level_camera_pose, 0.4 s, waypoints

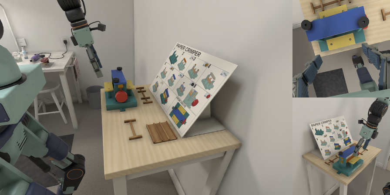R -210 235 671, 25 97 8, 28 1 -96, 109. Base. Camera 399, 1 49 87, 100 -2 0
R447559418525597508528501404109 B500500500

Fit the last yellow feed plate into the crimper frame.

R445557417525597507527500404109
